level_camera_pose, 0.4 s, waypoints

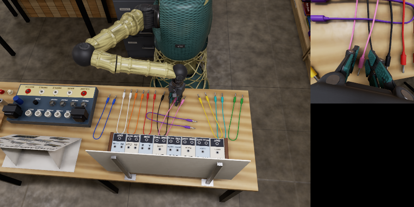R 24 1289 694, -10 98 -18, -86 0 51, 28. Base. Camera 2160, -6 88 46, 100 7 0
R506822424490598482414500551028 B500500500

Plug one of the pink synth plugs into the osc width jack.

R506825424
